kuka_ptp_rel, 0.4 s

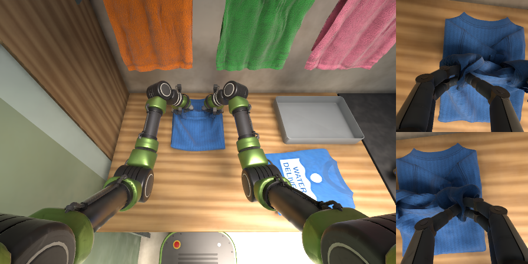R joints -8 27 76 37 -79 91, 700 -71 117, 34 0 -94, 0 -100 0, 2, tips 0 -9 142, 12 9 144, -12 9 145. L joints -8 27 76 38 -79 91, 700 77 119, 35 0 -94, 0 -100 0, 4, tips 0 10 142, 12 -11 145, -12 -11 145. Torso joints 668. Base. Head 0 57. Camera 105 0 860, 54 0 -84, 0 -100 0

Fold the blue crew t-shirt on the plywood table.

R: PTP_REL {A1 0.35, A2 6.00, A3 -15.84, A4 2.00, A5 7.61, A6 -6.93}
R: GRIP(0.0)
L: PTP_REL {A1 0.59, A2 6.12, A3 -16.01, A4 2.08, A5 7.31, A6 -7.03}
L: GRIP(0.0)
